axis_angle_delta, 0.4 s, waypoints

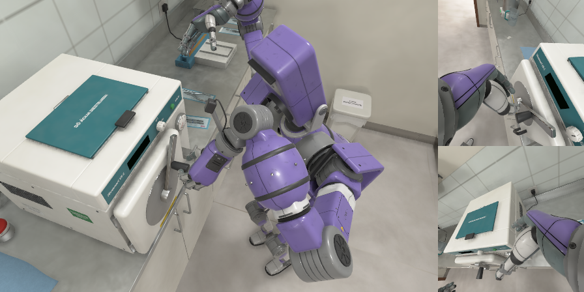R 308 -267 1360, 55 65 -53, 59 -75 -31, 96, tips 15 -12 123, 21 106 124, 4 106 125, -13 107 122. L 468 46 1247, 23 -68 -70, -68 -62 38, 25, tips 15 -26 125, 21 -66 126, 4 -67 126, -12 -66 122. Camera 567 456 1813, -27 -59 -76, -91 42 0

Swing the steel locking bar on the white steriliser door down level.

right position: 0.0 0.0 0.0
left position: 0.1 -2.9 -1.8; rotation: 0.00 0.72 0.70 2.9; gripper: 0.4; thumb: 0.1 -1.6 -0.4; index: 0.0 1.1 -0.2; middle: 0.0 0.7 -0.2; ring: 0.0 0.7 0.0
